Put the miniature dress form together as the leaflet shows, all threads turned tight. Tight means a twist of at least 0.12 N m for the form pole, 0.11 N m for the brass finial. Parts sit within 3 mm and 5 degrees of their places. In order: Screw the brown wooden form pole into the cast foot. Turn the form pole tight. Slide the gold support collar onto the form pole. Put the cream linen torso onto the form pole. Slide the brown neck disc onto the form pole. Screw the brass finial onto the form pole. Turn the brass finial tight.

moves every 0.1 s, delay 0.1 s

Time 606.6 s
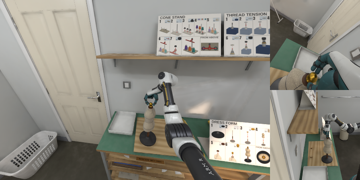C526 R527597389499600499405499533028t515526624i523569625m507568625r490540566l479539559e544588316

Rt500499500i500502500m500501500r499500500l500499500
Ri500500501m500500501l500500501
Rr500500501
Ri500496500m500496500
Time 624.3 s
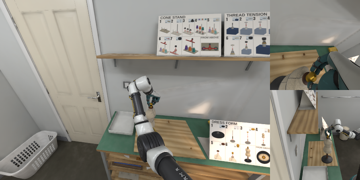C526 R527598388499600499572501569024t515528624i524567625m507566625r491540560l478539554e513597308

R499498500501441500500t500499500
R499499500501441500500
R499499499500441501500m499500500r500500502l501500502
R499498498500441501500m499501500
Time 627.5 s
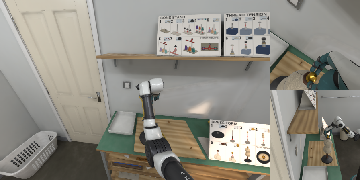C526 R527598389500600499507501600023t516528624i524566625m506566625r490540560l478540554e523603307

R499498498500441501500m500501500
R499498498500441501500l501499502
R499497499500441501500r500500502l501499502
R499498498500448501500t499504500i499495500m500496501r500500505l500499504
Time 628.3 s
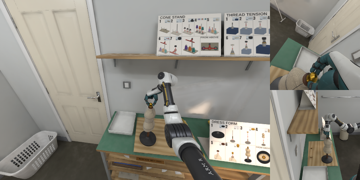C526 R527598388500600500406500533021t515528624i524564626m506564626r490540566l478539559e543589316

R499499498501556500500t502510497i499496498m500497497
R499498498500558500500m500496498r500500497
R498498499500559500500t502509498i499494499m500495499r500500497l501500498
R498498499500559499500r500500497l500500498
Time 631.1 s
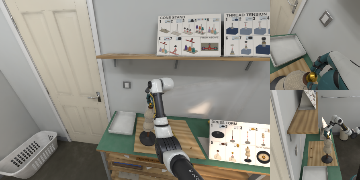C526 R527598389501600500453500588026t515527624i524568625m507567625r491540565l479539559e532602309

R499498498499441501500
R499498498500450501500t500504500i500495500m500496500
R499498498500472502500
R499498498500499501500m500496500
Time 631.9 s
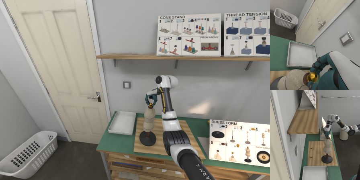C526 R527598388500600500421500561020t515529624i524564625m507565625r490540566l479539559e542596313

R499498499500559500500i499494499m499493498r500500497l501500497
R499498499500559499500t501509498r500500497
R499498499499558499500t501510497i499494498m500493498l500500498
R499498499499558499500r500500497l500500498
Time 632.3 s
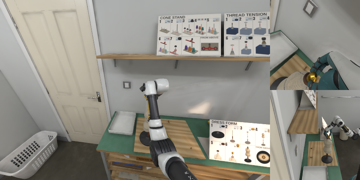C526 R527598389498600500493500600019t515530624i524564626m506564625r490540562l479539556e527604308

R500498498499559498500
R500498498499559498500r500501497l500501498
R499498498499557498500
R500497498500551499500t500507498i500496499m500496498
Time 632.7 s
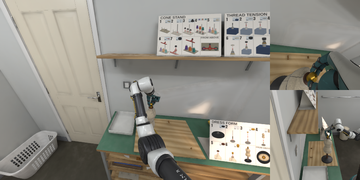C526 R527598389499600499576501565019t516530624i523564625m506564625r490540558l479540553e514597307

R500497498501532499500t500502500i500499500m500499500r500499501l500499501
R500497498500508499500t500499500i500502500m500501500
R499498498500479500500t500498500i500503500m500503500
R499498498500458501500
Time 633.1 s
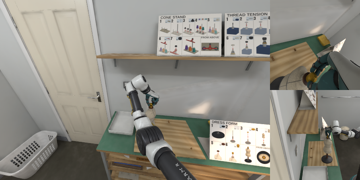C526 R527598388500600499593500537021t516528625i524565625m506564625r490540559l478539554e512588310

R499499498500446500500i500501500
R499498499500442500500
R499499499500441500500m500501500r500500502l501500502
R500498499501441500500
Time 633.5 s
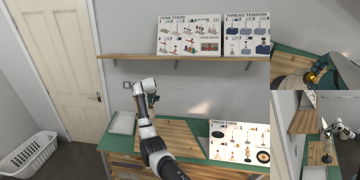C526 R527598389500600499542501591024t516527624i524566625m506566625r490540559l478539554e516600307

R499498499501441500500
R499498498500441501500r500500501l500500501
R499498498500441501500t500499500i500501500r500500502l500500502
R499498498500442501500r500501503
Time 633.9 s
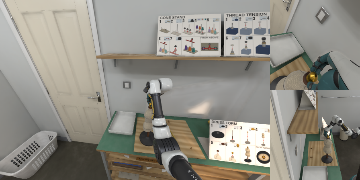C526 R527598389501600500461500592025t516527624i524566625m506567625r490540561l479539556e531603309

R499498499499441501500
R499498499499444501500t499504500i500496500m500496500r500501503l500500503
R499497498500462502500
R498498498500487501500i500496500m500496500r500500502
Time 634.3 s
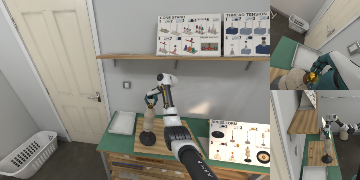C526 R527598389501600500407501536023t515528624i524566625m506566625r490540565l479539559e542592315

R499498498500517500500i500500499m500500499
R499498497500541500500t501507498i499499499m500498499r500500498l501501498
R499499497500554500500t502511497i499497499m500497498r500500497
R499498498500558500500m500496498l501500497
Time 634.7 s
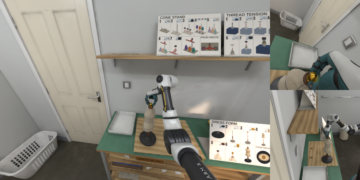C526 R527598388500600500423500563020t514530624i524565625m506565625r490541565l479539559e542595313

R498498499500558500500i499494499m500494498r500500497l501500497
R498498499500559499500r500500497
R499498499500559499500l500500498
R499498499500558499500r500500497l500500498
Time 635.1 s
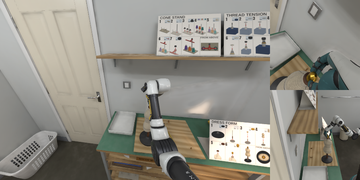C526 R527598389499600500495500600019t515531624i523564625m506564625r490540561l479540556e528604308

R499498499499559499500
R499498499499559498500r500500497l500501498
R499498499499558498500
R499498498500556499500t500509498i500496499m500496499l500500498
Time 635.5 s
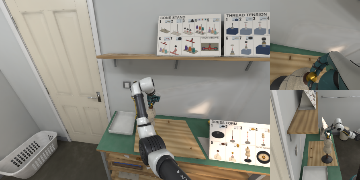C526 R527598389499600500570501571019t516530624i523564625m506564625r491540558l479540553e515599307

R500497498500540499500t500504499i500498500m500498500l500499500
R500497498500519499500t500499500i500501500m500501500r500500501l500499501
R500498498500490500500t500498500i499503500m500503500
R499498498500465500500
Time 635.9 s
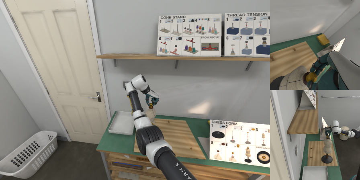C526 R527598388500600500594500533021t515528624i524565625m506564625r491540558l479539553e512588310

R499498498500449500500m500501500
R499498498500443500500i501500500
R499499499501442500500t500499500m500500499r500500502l501500502
R499499499501442500500m500501500r500500503
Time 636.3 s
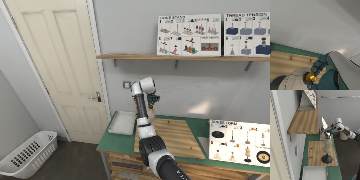C526 R527598389500600499549501587024t515528624i524567625m506566625r491540559l479539554e515599307

R499499499500441500500r500500502
R499498499500441500500r500500502l500500502
R499498499500442501500i499501500r500500502
R499497498500442501500
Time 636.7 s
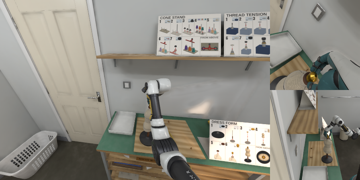C526 R527598389501600500468500595025t515527624i524566625m506567625r491540562l479539556e529603308

R499498498499441501500i500501500r499500502l500500502
R499497499499441501500r499500502
R499497499500454502500l500500502
R499497498500476502500r500500502
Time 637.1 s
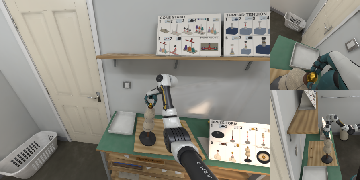C526 R526598389501600500409501542025t515527624i524567625m506567625r490540564l479539558e542593314

R499498497500493501500
hold
hold
hold
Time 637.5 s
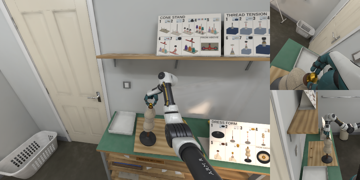C526 R527598388500600500405500530025t515527624i524567625m506567625r490540566l479539559e544588316

R499499499
R499499499
R499499499
R499499499
hold
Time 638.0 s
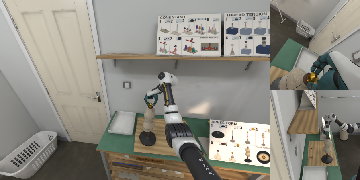C526 R527598389499600500405499530025t515527624i524567625m506567625r490540566l479539559e544588316

hold
Rt500504500i500496500m500496500
R498497498500504499500
R498498498500522499500i500495500m500496500
R498498498500542500500t500503499i499500499m500500499
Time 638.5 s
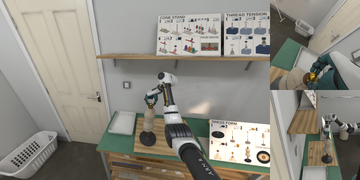C526 R527598389500600500406500535021t515529625i524565625m506565625r490540566l479539559e543589316

R499498498501554500500t501507498i499499499m500498499r500500498l500500498
R499498498501558500500t502511497i499497499m500496498r500500497l501500497
R498498499500559500500
R498498499500559499500i499495499m499494498r500500497l501501497
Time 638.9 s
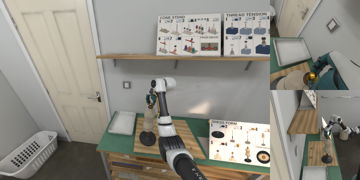C526 R527598389499600500456500590019t515531624i524565625m507565625r490540564l479539557e536601310

R498498499500558499500i499495499r500500497
R499498499500559499500l500500498
R499498499500559499500t501510498r500500497l500500498
R499498499500559498500
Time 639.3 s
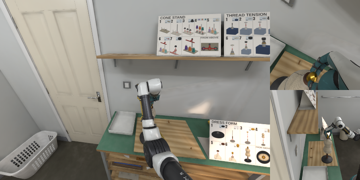C526 R527598389499600500537500593019t515530624i523564625m506564625r490540561l479540554e520603307

R499498499499558499500
R499498499499555499500t501509498m500496499r500501498l500500498
R500497498500538499500t500504499i500498500m500498500r500500499l500500499
R500497498t500499500i500501500m500501500r500500501l500500501
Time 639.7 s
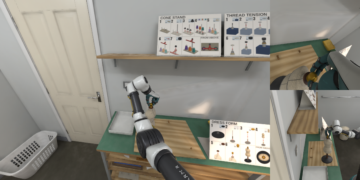C526 R527598389499600500589501546019t515530624i523564625m506564625r490540559l479540553e512591310

R500498498500487500500t500497500i500503500m500503500
R499498498500463500500
R499499498500449500500i500501500
R499498498500443500500
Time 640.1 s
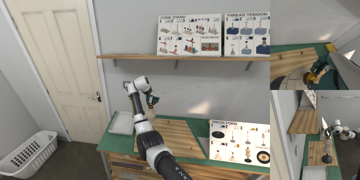C526 R527598389500600500579500562024t515527625i523567625m506566625r490540560l478540554e512593309

R499498499500442500500t500499500r500500502l501499502
R500498499501441500500i500501500r500501503l501498503
R499499499501441500500r500501503
R499498499500441500500r500500503l500500502
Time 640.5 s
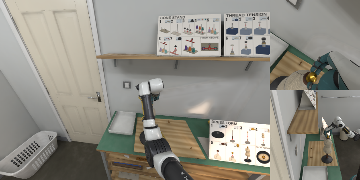C526 R527598389500600500508500600025t515527624i524567625m506567625r490540562l479539556e521603307

R499498499500441500500
R499498498500441501500m501501500r500500502l500500501
R499498498499441501500r500500502l500500502
R499497499499442501500t500502500i500499500m501499500
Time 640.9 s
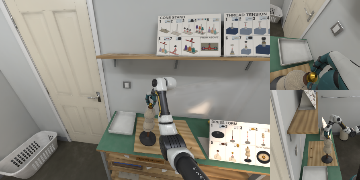C526 R527598389501600500431500572026t515527624i524568625m506567625r490540564l479539558e537600311

R499497498500456501500t500505500i500495500m500495500
R499498498500479501500
R498498498500508501500t500502500i500499500m500499500
R499498498500535500500t500506498i500499499m500499499r500500499l500501499
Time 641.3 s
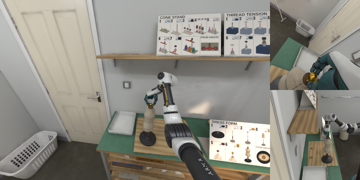C526 R526598389500600500405500532021t515529625i524564626m506564625r490540566l479539559e543589316

R499499498500551500500t501511496i499497498m500497498r500500497l501500497
R498498498500557500500t502512496
R498498499500559500500t502511497i499495499m499495498r500500497l501501497
R498498499500560500500t502510498r500500497l501500497
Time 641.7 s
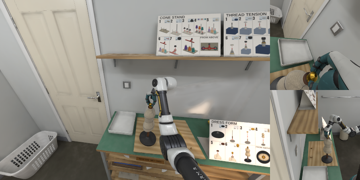C526 R526598389500600500448500586019t514531624i523565625m507565625r491540563l479539557e537600311

R498497499500559500500
R499498499500559499500r500500497l500500498
R499497499500547498500t502505499i500498500m500498500r500500499l500501500
R499497499501525498500t501500500i500501500m501500500r500500501l500500501
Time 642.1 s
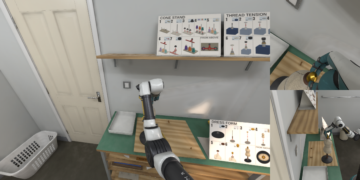C526 R527598389499600500527501596019t513531624i524564625m506564625r491540560l479539554e521603307

R500498499500496499500t501498500i500502500m500502500
R500499499500467500500l500500501
R500498499500448500500
R500498498500442500500
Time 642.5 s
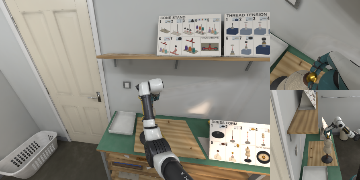C526 R527598389500600500510500599023t514528624i524566625m506566625r491540561l479539555e521603307

R499498498500440500500
R498498499500440500500
R498498499500441500500t500499500r500500501
R498497498500441501500
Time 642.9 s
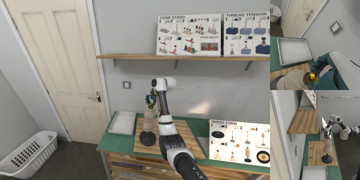C526 R526598389501600500433501574023t514528624i524566625m506566625r491540561l479540555e537600311

R499497498500453502500
R499497498500475502500
Rl500500501
hold
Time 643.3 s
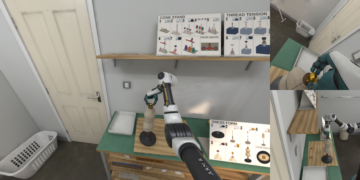C526 R526598389500600500404500529024t514527624i524566625m506566625r491540562l479540555e543588316

hold
hold
hold
Rt501505500i500496500m501496500r499500504l500499504
R500498499
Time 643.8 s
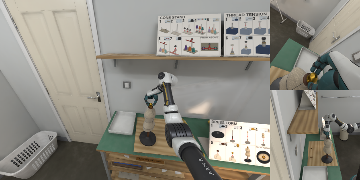C526 R526598389500600500405500530024t514527624i524566625m506566625r491540562l479540556e543588316

Rt501502500i500496500
R499498499500502499500i500499500m499500500
R499499498500511499500t501510497i499496498m499496498r500500499l501501499
R499499498500520500500t502520494i498492497m499492497r500500497l501500497
